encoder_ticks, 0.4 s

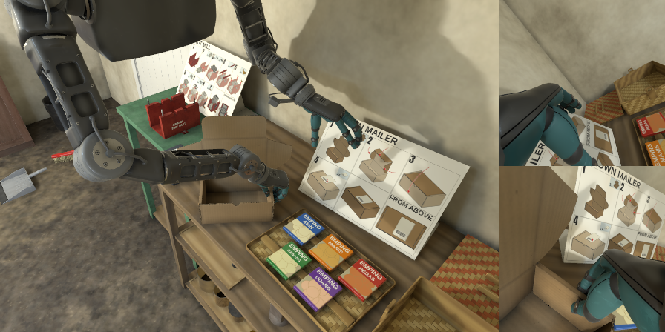R joints 37 9 -96 79 31 -32 29, 303 163 77, -16 9 -98, 47 88 1, 4, tips 16 33 124, 21 52 126, 5 51 124, -13 47 122. L joints -21 30 -17 135 -25 -64 53, 432 252 302, 36 11 -93, -90 -24 -37, 96, tips 15 12 123, 21 -106 124, 4 -106 125, -13 -107 122. Torso joints 755. Base. Camera 833 -400 832, -58 51 -64, 66 75 0
2472,2154,955,2945,2400,1685,2378,4,16,33,124,21,52,126,5,51,124,-13,47,122,1813,2389,1853,3579,1766,1316,2655,96,15,12,123,21,-106,124,4,-106,125,-13,-107,122,755,0,0,2048

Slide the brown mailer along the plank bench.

2601,2054,790,2866,2783,1761,2040,0,16,64,110,19,31,115,5,46,121,-12,44,120,1813,2389,1853,3579,1767,1316,2655,96,15,12,123,21,-106,124,4,-106,125,-13,-107,122,755,0,0,2048
